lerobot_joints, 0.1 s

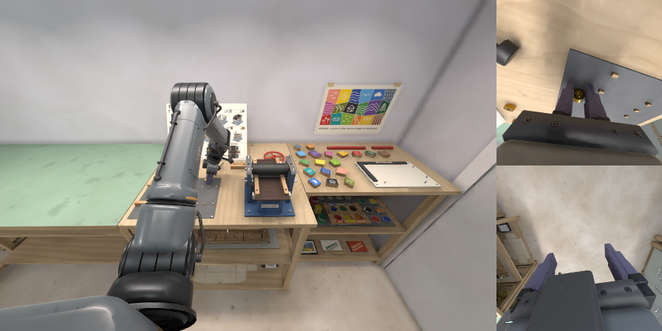R joints -18 139 35 110 -79 45 138, 420 -330 260, 0 0 -100, 0 -100 0, 94. L joints -13 128 -72 88 -26 40 -94, 47 775 16, -32 -1 -95, 3 -100 0, 24. Torso joints 557. Base. Head 83 36. Camera 171 87 602, 10 80 -59, 99 -12 0
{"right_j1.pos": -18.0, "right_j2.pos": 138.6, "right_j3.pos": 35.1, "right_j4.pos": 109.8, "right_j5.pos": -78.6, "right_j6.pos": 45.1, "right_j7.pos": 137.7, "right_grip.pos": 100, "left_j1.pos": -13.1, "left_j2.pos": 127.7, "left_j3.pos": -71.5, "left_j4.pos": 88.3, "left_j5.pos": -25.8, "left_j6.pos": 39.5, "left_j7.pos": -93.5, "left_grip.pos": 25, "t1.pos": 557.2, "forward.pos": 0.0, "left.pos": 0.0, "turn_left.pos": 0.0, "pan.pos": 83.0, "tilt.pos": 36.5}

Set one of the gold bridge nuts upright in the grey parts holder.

{"right_j1.pos": -18.0, "right_j2.pos": 138.6, "right_j3.pos": 35.1, "right_j4.pos": 109.8, "right_j5.pos": -78.6, "right_j6.pos": 45.1, "right_j7.pos": 137.7, "right_grip.pos": 100, "left_j1.pos": -13.2, "left_j2.pos": 127.7, "left_j3.pos": -71.5, "left_j4.pos": 88.3, "left_j5.pos": -25.8, "left_j6.pos": 39.5, "left_j7.pos": -93.6, "left_grip.pos": 40, "t1.pos": 557.2, "forward.pos": 0.0, "left.pos": 0.1, "turn_left.pos": 0.0, "pan.pos": 82.9, "tilt.pos": 36.5}
